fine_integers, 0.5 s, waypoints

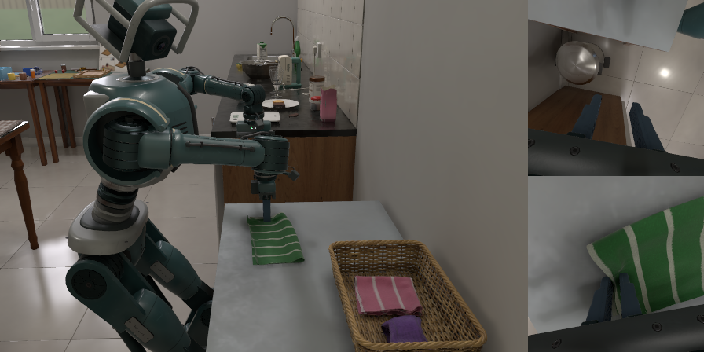R 337 132 773, 1 -9 -100, 5 -99 9, 12. L 301 349 891, 0 0 -100, -100 1 0, 40. Base. Camera 318 -1151 1395, 1 93 -36, 100 -1 -1
33747,13215,77346,30482,711,87,1221,30095,34855,89104,22101,-22263,31,4000,0,0,0

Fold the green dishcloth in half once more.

33736,12415,77346,29733,698,45,629,30121,34999,89015,22149,-22197,42,4000,23,-16,0
